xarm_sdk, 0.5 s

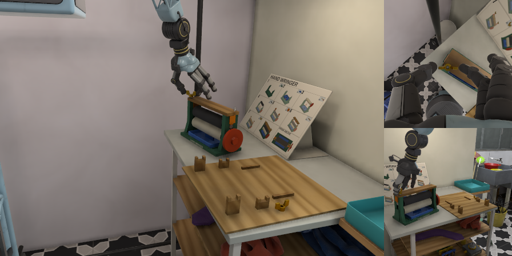R 568 665 207, 31 24 -92, 72 -70 6, 52, tips 0 -38 175, 30 98 175, 0 37 178, -30 97 174. Camera 203 -541 471, 28 90 -33, 96 -29 3
arm.set_servo_cartesian([567.9, 665.0, 207.5, 176.1, -22.7, 47.3])
arm.set_gripper_position(290)
arm.move_thumb(0.0, -38.2, 175.4)
arm.move_index(30.3, 97.6, 174.9)
arm.move_middle(0.0, 37.0, 178.1)
arm.move_ring(-30.3, 97.2, 174.3)

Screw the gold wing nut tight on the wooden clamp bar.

arm.set_servo_cartesian([574.4, 697.2, 211.0, 178.0, -12.9, 46.7])
arm.set_gripper_position(303)
arm.move_thumb(0.0, -39.7, 175.4)
arm.move_index(30.3, 123.8, 158.2)
arm.move_middle(0.0, 38.3, 178.0)
arm.move_ring(-30.3, 123.3, 158.2)
